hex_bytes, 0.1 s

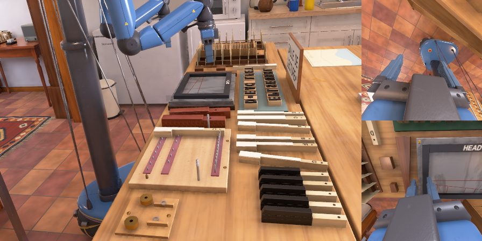R 91 322 1248, 6 100 2, -1 2 -100, 27. L -103 335 1698, 0 100 0, 17 0 -99, 94. Base. Camera 1294, -4 43 90, 100 9 0

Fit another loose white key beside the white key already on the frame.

800800800800800800B62800800800800800800000800800800
